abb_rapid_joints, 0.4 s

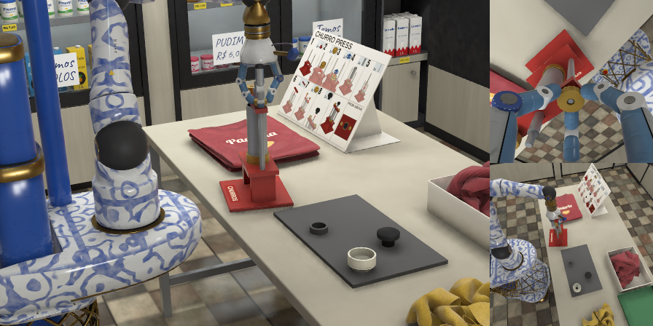R joints -88 32 -97 104 31 80 156, 422 105 274, 1 -1 -100, -99 -15 -1, 27, tips 0 -22 146, 18 10 146, -19 11 147. Torso joints 396. Camera -276 -1585 851, 33 87 -37, 93 -37 -4
MoveAbsJ [-88.4,31.7,-96.6,104.5,31.4,80.3,156.5], vmax, fine, tool0;
g_MoveTo 27.2;
Set_thumb [0.0,-21.9,146.3];
Set_index [18.1,10.1,146.3];
Set_middle [-19.1,11.4,146.6];
Set_torso [396.3];

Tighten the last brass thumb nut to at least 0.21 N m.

MoveAbsJ [-89.6,26.6,-94.4,103.3,26.5,79.4,143.5], vmax, fine, tool0;
g_MoveTo 33.4;
Set_thumb [0.0,-25.7,146.4];
Set_index [21.3,12.1,146.3];
Set_middle [-21.9,13.3,146.7];
